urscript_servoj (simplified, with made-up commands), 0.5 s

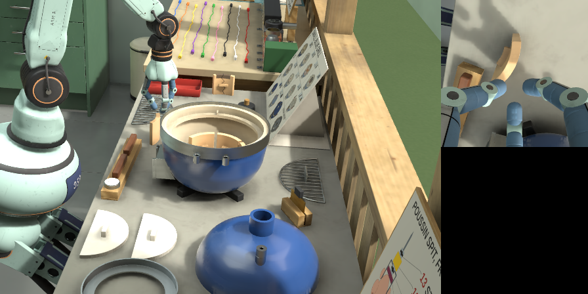R joints -25 -6 132 -8 44 39, 268 123 120, 0 -1 -100, 99 -15 1, 22, tips 0 -19 146, 17 9 147, -17 10 146. Torso joints 160. Base. Camera 482 -1634 901, -1 89 -46, 100 5 6
servoj([-0.4372, -0.1055, 2.3109, -0.1402, 0.7664, 0.6839])
rq_move(215)
set_thumb([0.000, -0.019, 0.146])
set_index([0.017, 0.009, 0.147])
set_middle([-0.017, 0.010, 0.146])
set_torso([0.160])
set_base([0.000, 0.000, 0.0000])

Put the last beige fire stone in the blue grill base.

servoj([-0.4572, -0.0703, 2.3460, -0.1334, 0.6939, 0.6742])
set_thumb([0.000, -0.018, 0.146])
set_index([0.016, 0.010, 0.147])
